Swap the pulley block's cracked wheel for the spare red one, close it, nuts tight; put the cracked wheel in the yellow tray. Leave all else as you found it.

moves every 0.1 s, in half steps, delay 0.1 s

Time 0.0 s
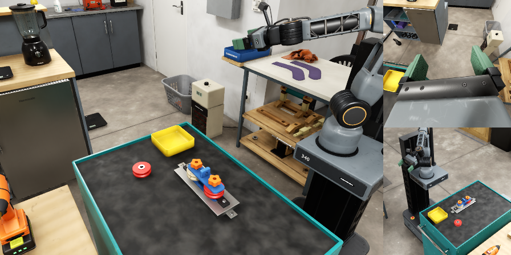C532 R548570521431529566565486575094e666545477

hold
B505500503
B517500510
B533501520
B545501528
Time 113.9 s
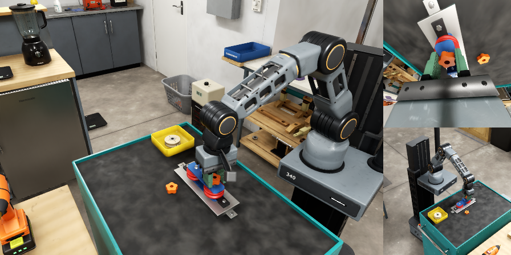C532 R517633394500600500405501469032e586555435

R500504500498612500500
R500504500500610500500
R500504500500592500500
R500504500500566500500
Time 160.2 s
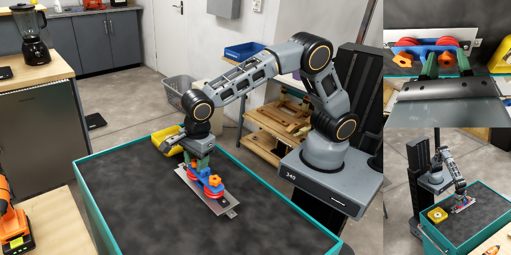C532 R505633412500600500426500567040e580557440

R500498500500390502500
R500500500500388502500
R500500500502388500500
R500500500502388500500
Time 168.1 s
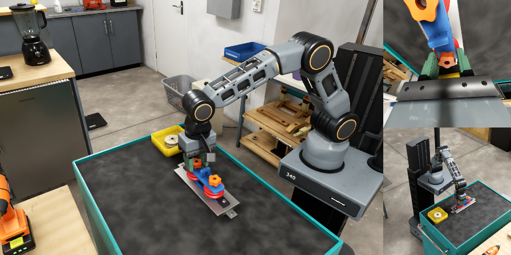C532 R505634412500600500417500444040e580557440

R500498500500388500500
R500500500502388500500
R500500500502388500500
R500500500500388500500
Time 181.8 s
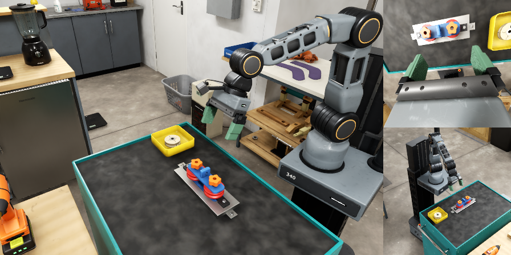C532 R520606417467591477442500581094e615543454

hold
hold
hold
hold
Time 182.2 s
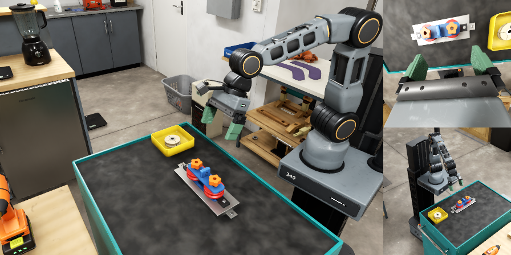C532 R519606417467591477442500581094e615543454

hold
hold
hold
hold
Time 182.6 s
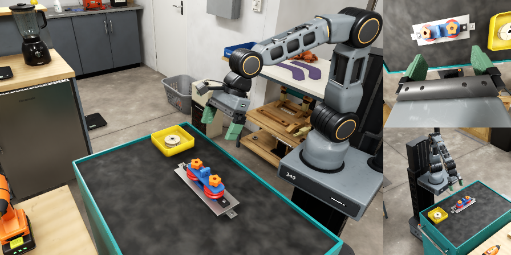C532 R519606417467591477442500581094e615543454

done
